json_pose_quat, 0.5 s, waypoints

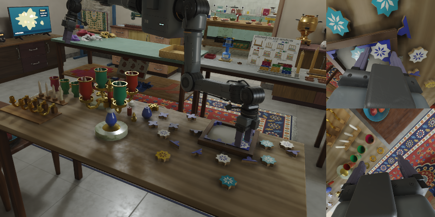R 405 -473 296, 31 -3 -95, -19 -98 -3, 94. L 92 652 47, 0 0 -100, 100 5 0, 62. Base. Camera 953 1133 605, -59 -69 -42, -78 63 6
{"right": {"position": [0.405, -0.473, 0.296], "rotation": [0.001, 0.983, -0.096, 0.157], "gripper": 0.094}, "left": {"position": [0.092, 0.652, 0.047], "rotation": [0.000, -0.690, -0.724, 0.000], "gripper": 0.062}, "base": [0.000, 0.000, 0.000]}

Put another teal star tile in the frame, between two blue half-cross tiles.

{"left": {"position": [0.260, 0.730, 0.056], "rotation": [0.001, -0.815, -0.580, 0.000], "gripper": 0.069}}
